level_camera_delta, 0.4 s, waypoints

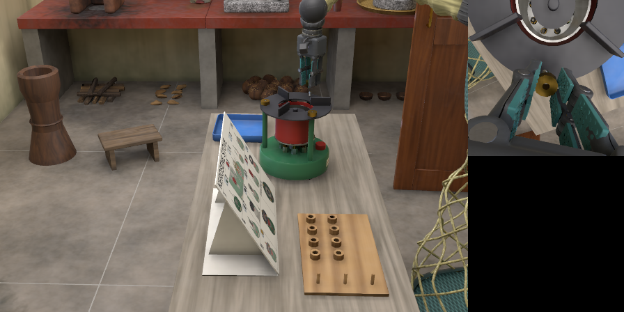R 237 668 1796, 0 100 0, -71 0 70, 24. Camera 943, -1 47 88, 100 2 0

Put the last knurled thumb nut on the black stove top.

R502517500500500500476
